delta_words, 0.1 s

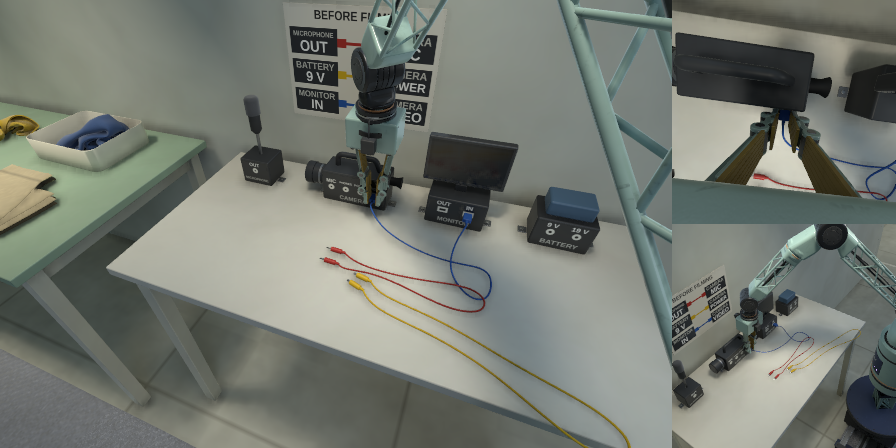R 86 562 762, 3 100 9, 93 1 -37, 20. Base. Camera 631, -2 66 75, 100 3 0

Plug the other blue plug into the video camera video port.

R right 0 open 15 B500500500
